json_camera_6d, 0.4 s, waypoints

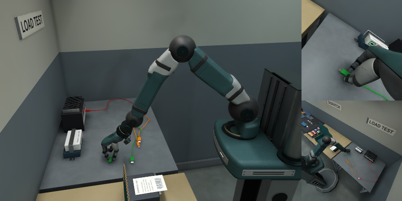R -187 266 1049, -1 93 37, -98 -9 18, 1, tips 15 35 125, 16 58 126, 6 44 68. Base. Camera 705, 0 -90 -43
{"arm": {"position": [-0.187, 0.266, 1.049], "rotation": [-0.198, 0.357, -0.913, -0.980, -0.086, 0.179], "gripper": 0.001, "thumb": [0.015, 0.035, 0.125], "index": [0.016, 0.058, 0.126], "middle": [0.006, 0.044, 0.068]}, "base": [0.000, 0.000, 0.000]}

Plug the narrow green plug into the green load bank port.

{"arm": {"position": [-0.187, 0.267, 1.051], "rotation": [-0.415, 0.150, -0.897, -0.902, -0.191, 0.386], "gripper": 0.000, "thumb": [0.015, 0.043, 0.123], "index": [0.017, 0.050, 0.124], "middle": [0.006, 0.044, 0.066]}, "base": [0.000, 0.000, 0.000]}
